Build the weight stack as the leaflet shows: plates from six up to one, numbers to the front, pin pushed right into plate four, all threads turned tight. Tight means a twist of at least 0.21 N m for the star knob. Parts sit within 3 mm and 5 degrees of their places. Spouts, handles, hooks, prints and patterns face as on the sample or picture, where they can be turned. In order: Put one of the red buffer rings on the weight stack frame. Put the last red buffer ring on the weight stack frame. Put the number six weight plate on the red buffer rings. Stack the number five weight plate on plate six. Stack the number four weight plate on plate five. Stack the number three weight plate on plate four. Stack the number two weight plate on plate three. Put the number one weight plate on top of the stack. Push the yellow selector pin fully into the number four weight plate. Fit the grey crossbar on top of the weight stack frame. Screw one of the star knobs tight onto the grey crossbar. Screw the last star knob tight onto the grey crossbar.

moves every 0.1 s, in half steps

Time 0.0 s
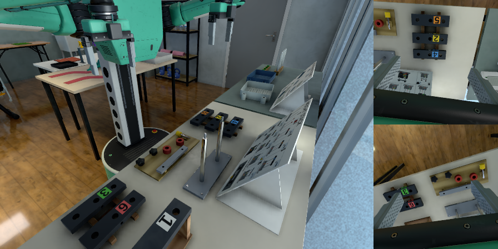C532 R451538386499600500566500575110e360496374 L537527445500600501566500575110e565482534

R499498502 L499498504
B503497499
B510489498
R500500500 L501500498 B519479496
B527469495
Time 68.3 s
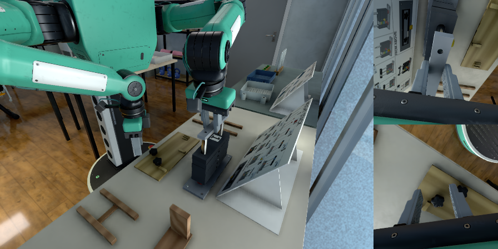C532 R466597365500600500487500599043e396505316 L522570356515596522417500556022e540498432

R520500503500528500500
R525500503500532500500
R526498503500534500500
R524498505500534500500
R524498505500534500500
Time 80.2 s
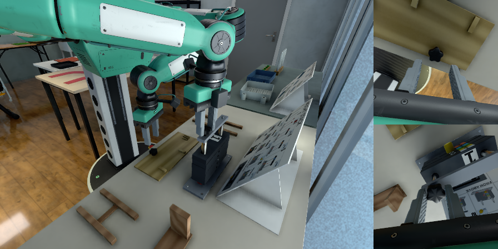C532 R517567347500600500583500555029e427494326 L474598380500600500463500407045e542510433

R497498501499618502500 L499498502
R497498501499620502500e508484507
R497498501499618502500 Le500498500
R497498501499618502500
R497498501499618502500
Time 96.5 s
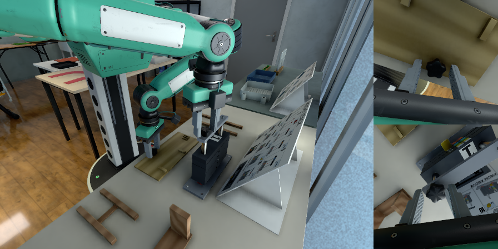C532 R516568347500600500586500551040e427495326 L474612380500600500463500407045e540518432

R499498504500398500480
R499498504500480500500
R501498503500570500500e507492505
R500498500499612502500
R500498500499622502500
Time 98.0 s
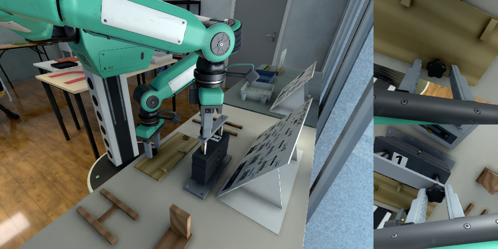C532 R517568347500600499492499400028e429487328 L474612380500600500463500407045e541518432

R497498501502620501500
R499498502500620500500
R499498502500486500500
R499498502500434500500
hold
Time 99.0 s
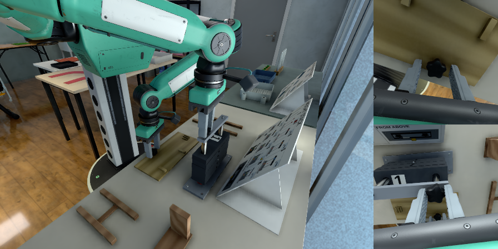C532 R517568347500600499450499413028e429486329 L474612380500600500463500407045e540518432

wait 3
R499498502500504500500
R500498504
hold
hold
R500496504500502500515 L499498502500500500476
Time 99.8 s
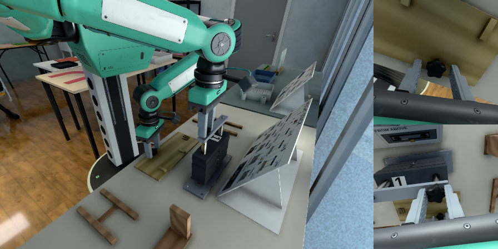C532 R517568347500600500448499415028e429486329 L474612380500600500463501407045e540518432

L499500502
R499496502
hold
hold
R499494502 L501496503
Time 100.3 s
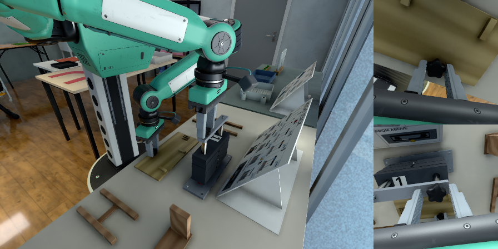C532 R517568347500600500447499415043e429486329 L474612380500600501463501407029e540518432

R499476502 L501480503
R495456502e494476504 L501456503500498500500
R473442492 L515432499500488500500
R448442479 L536418496500476500500
R425464466 L556420493500460500500
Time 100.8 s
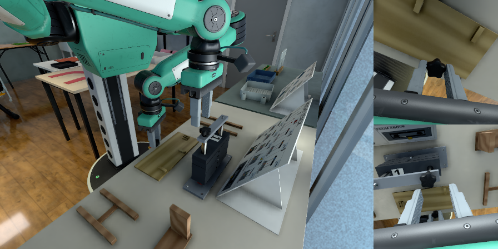C532 R511557345500600499447499415043e422479327 L478599379500600500472500404029e544511435

R410488460 L570430490500450500500
R403498457 L577434488500446500500
R405498456e406502478 L579432489500444500500
R405498458e406502484 L579432489498444499500
R405498458e406506489 L578434491500446500500
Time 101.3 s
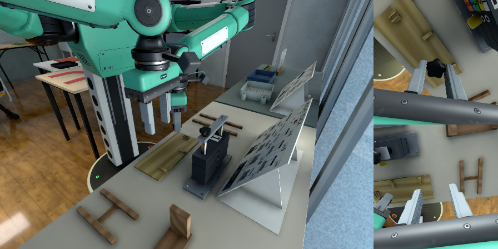C532 R486555333500600500447500415043e395479321 L498581376500600500522500402029e554500446

R406498459 L578432491500444500500
R416498462 L579434489501444498500
R432500470 L581444488500446500500e513470528
R456498481498500499500 L579458489500450500500
R479496492 L567478493500460500500
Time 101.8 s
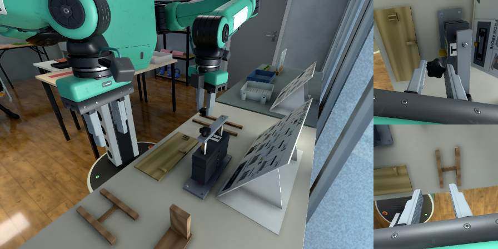C532 R465555323500600500447500415043e374482320 L520565372500600501567501426029e558492455

L544494495498474499500
R501498503 L523500500499488497500
L506498502501496498500
hold
L499498502
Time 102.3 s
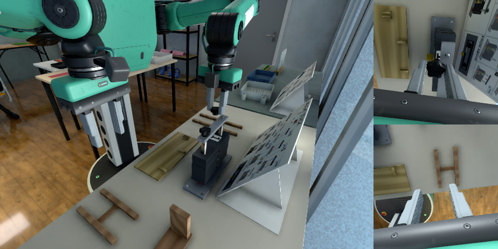C532 R465555323500600499447500415043e373482320 L526564371500600501576500435029e559491456

L503500503
L518500503
L532500501
L527502502
L515508501
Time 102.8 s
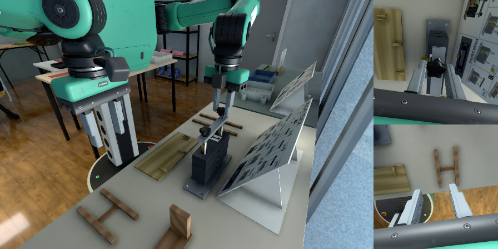C532 R465555323500600499447500415043e373482320 L531565371500600501576500435029e560492458

L506512500
L501512503500508500500
L499506504500548500500
L499504502499592502500
L499502502500612500500
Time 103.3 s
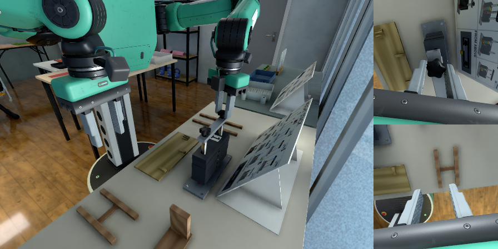C532 R465555323500600499447500415043e373482320 L532567371500600501558500418029e560495458

L499502502500614500500
L499502502499616502500
L499502502500616500500e501512498
L499502502500618500500
L499502502500616500500
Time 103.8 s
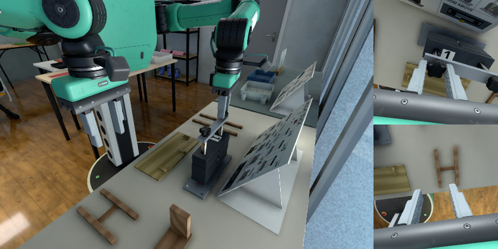C532 R465555323500600499447500415043e373482320 L532567371500600500446500416029e561497458

L499502502500618500500
L499502502502616501500
L499502502502616501500e498506495
L499502502500618500500
L499502502500618500500
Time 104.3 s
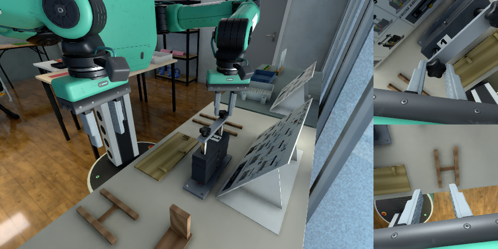C532 R465555323500600499447500415043e373482320 L532567371500600500400500509029e561499459

L499502502500618500500
L499502502500616500500
L499502502500616500500
L499502502500616500500
L499502502501616498500e498506495
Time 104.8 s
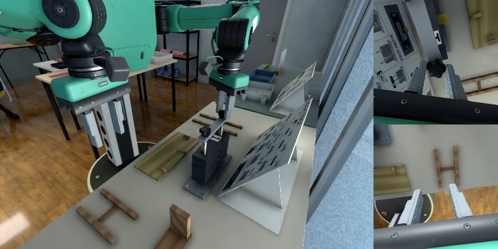C532 R465555323500600499447500415043e373482320 L532567371500600500462500592029e562502459

L499502502500616500500
L499502502500616500500
L499502502500616500500
L499502502500618500500
L499502502500618500500e498502495
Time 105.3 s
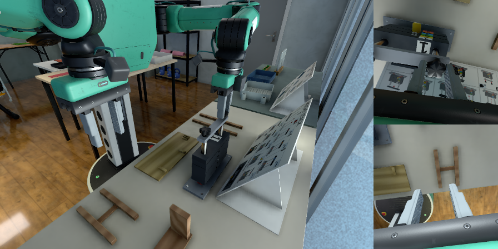C532 R465555323500600499447500415043e373482320 L532567371500600500564500577029e562503459

L499500502500616500500
L499494502500616500500
L499488502500610500500
L499488502500566500500
L499488502500524500500
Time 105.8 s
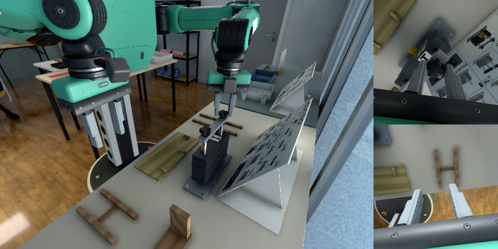C532 R465555323500600499447500415043e373482320 L532567371500600500600500494029e562504459

hold
hold
L499498504
hold
L499498504500500500500
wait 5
L499498502500496500511
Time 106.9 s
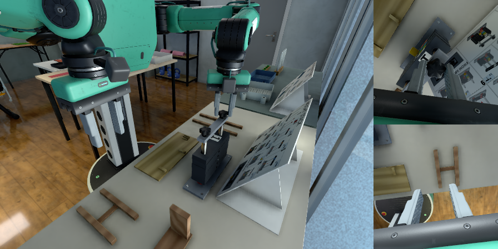C532 R465555323500600499447500415043e373482320 L532567371500600500600500491029e562504459

L500492504500476500500
L500488504500450500500
L501492503500420500500
L499498502500394500500
L499500502500384500500
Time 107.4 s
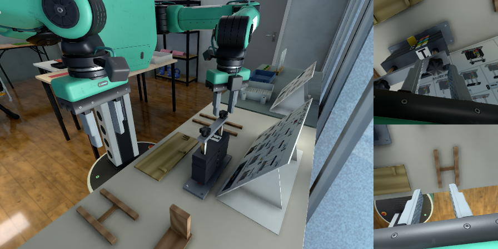C532 R465555323500600499447500415043e373482320 L532566371500600500588500547040e562503459

L499500502500382500500
L500498504498380499500e498492495
L500498504498380499500
L501498503500382500500
L499500502500380500500
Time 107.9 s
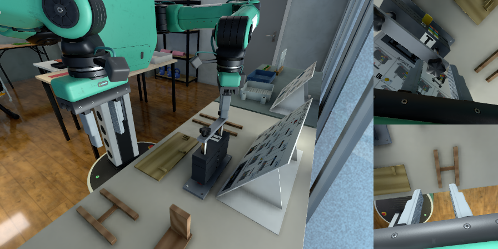C532 R465555323500600499447500415043e373482320 L532566371500600501496499600040e562502459

L499500502498380499500
L499500504498380499500
L500500504499382502500e498494495
L500500504499382502500
L499498502498378499500
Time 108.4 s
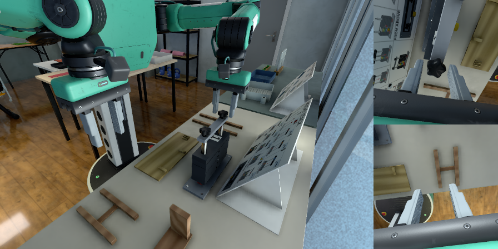C532 R465555323500600499447500415043e373482320 L532567371500600501413499550040e562500459

L499498502498380499500
L499498502500380500500
L501500503500380500500
L501498503500380500500e497492497
L499498504500382500500
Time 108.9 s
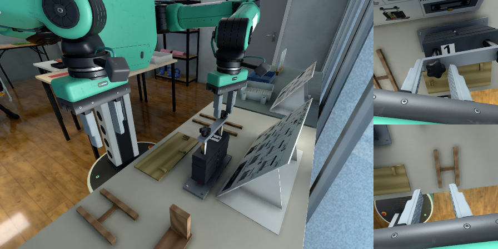C532 R465555323500600499447500415043e373482320 L532567371500600500425500434040e561499458

L499498504500382500500
L499500502500380500500
L501500503500380500500e496490494
L499500502498398499483
L499498502498476499500
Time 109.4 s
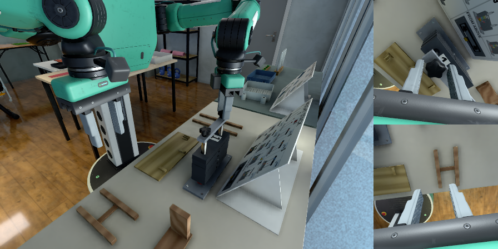C532 R465555323500600499447500415043e373482320 L532567371500600500522500402030e561496458

L499498502500564500500
L499498502500606500500
L499498502500614500500
L499498502500616500500
L499498502500616500500
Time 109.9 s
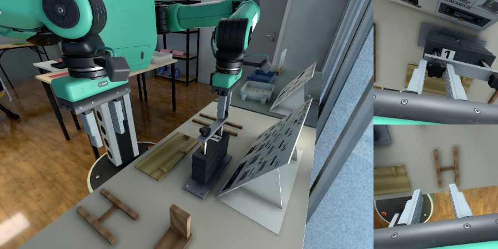C532 R465555323500600499447500415043e373482320 L532567371500600500441500419029e561499458

L499498502500616500500
L499498502500614500500e499502497
L499498502500612500500
L499498502501616498500
L499498502501616498500
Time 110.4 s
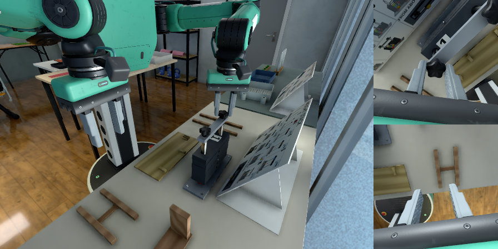C532 R465555323500600499447500415043e373482320 L532567371500600500401500514029e561500459

L499498502500614500500
L499498502500614500500
L499498502500614500500
L499498502500614500500
L499498502500614500500
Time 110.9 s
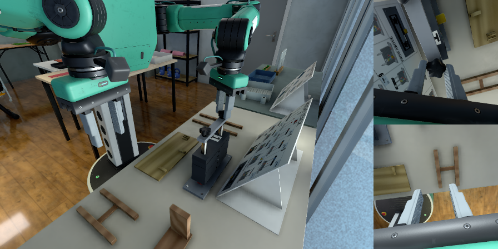C532 R465555323500600499447500415043e373482320 L532567371500600500456500590029e562502459

L499498502500612500500e498500495
L499498502500614500500
L499498502500614500500
L499498502500616500500
L499498502500614500500
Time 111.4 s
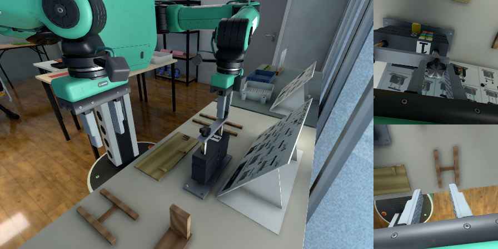C532 R465555323500600499447500415043e373482320 L532567371500600500566500575029e562503459

L499498502500616500500
L499498502500614500500
L499498502500606500500
L499498502500568500500
hold
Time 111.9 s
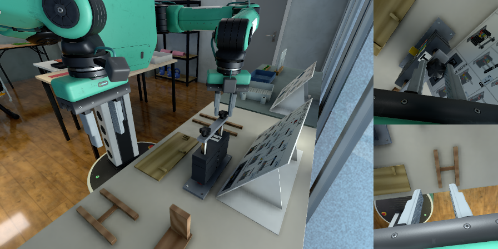C532 R465555323500600499447500415043e373482320 L532567371500600500600500492029e562505459

hold
L499498502500500500500
hold
L499498502500492500511
L499498502500450500500e498492499
L500498504500406500500
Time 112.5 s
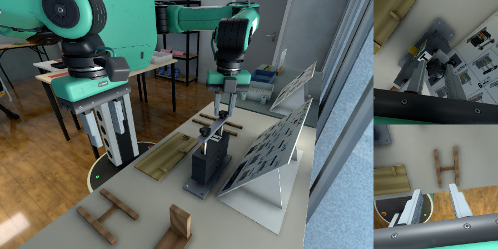C532 R465555323500600499447500415043e373482320 L532567371500600500600500498029e562504459

L500498504500384500500
L501498503500382500500
L499500502498382499500
L499500504498382499500
L499498504500380500500
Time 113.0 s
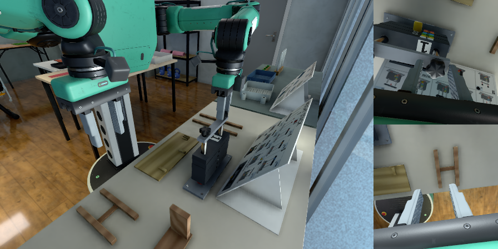C532 R465555323500600499447500415043e373483320 L532568371500600500540500592040e562503459

L501498503500380500500
L501498503500382500500
L501498503500380500500e498492495
L499498504498378499500
L499498504498380499500
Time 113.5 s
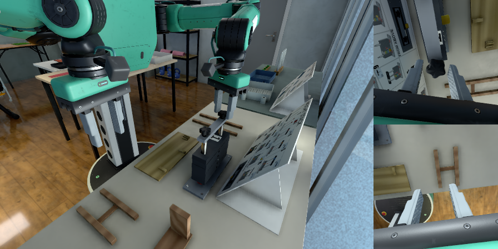C532 R465555323500600499447500415043e373482320 L532567371500600501442499582040e562501458

L499500504500382500500
L502498501500382500500
L499498502498380499500
L499496502498380499500e498490499
L501496503498382499500
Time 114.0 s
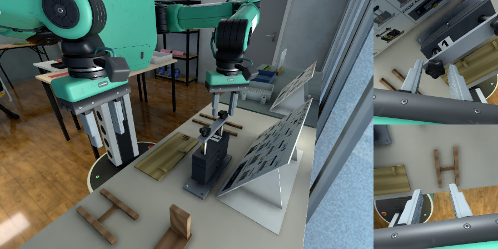C532 R465555323500600499447500415043e373482320 L532568371500600500404500473040e561500458

L501498503500380500500
L499500504500380500500
L499498504500380500500
L499498502498380499500e497488497
L499498502498380499500
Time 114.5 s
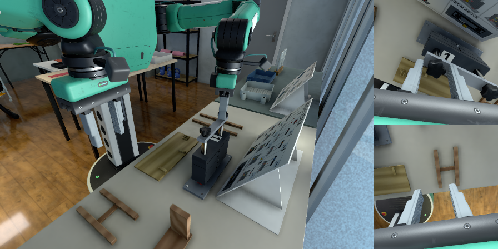C532 R465555323500600499447500415043e373482320 L532568371500600500482500402040e561497458

L499498502500380500500
L500498504500396500483
L501498503500480500500
L499498502500570500500
L499498504500612500500
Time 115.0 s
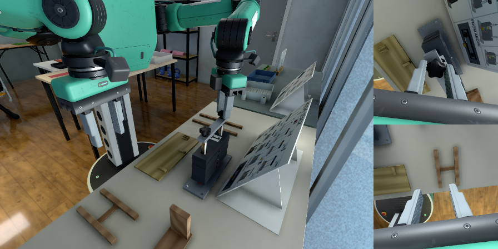C532 R465555323500600499447500415043e373482320 L532567371501600500522500403029e561497458

L499498504500620500500
L499498504502620501500
L499498504502620501500e499506497
L499498504502620501500
L499500504502620501500
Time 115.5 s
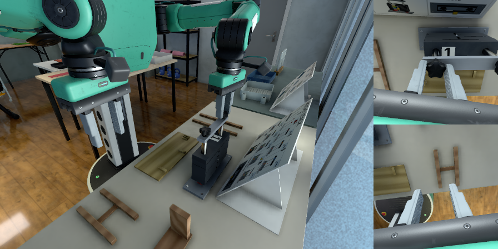C532 R465555323500600499447500415043e373482320 L532567371500600500422500438029e561499459

L499498504502620501500
L499498504500622500500
L499498504500620500500
L500498504501618498500e499502497
L500498504501618498500
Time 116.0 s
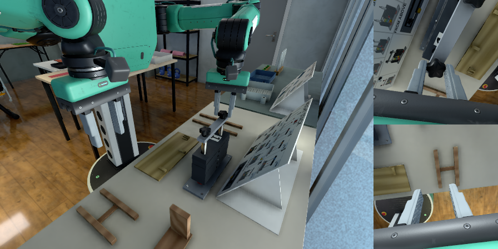C532 R465555323500600499447500415043e373482320 L532567371500600500410500543029e562501459

L500498504500622500500
L500500504500620500500
L501500503500618500500
L501498503500620500500
L501498503500620500500
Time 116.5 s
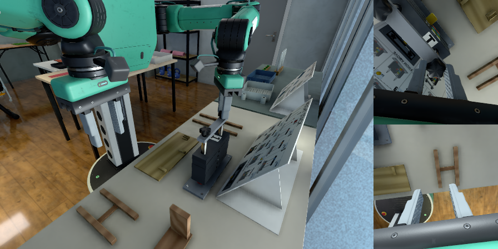C532 R465555323500600499447500415043e373482320 L532568371500600500501500600029e562503459

L501498503500618500500e498500495
L501498503500618500500
L501498503500620500500
L501500503500620500500
L501498503500620500500
